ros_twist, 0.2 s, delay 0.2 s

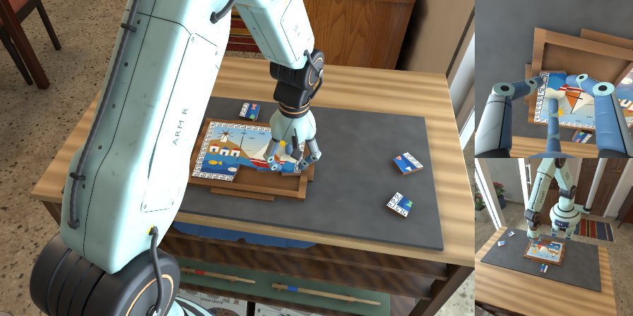R 426 -124 50, 0 0 -100, 24 97 0, 43, tips 0 -28 146, 27 15 146, -25 14 146. Base. Camera -158 -209 718, 63 22 -75, 28 -96 -5

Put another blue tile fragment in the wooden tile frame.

twist: {linear: {x: 0.001, y: 0.000, z: -0.008}, angular: {x: 0.00, y: 0.00, z: 0.00}}
gripper: {position: 0.028}
thumb: {thumb_x: 0.000, thumb_y: 0.000, thumb_z: 0.000}
index: {index_x: 0.000, index_y: 0.000, index_z: 0.000}
middle: {middle_x: 0.000, middle_y: 0.000, middle_z: 0.000}
cmd_vel: {linear: {x: 0.000, y: 0.000}, angular: {z: 0.00}}
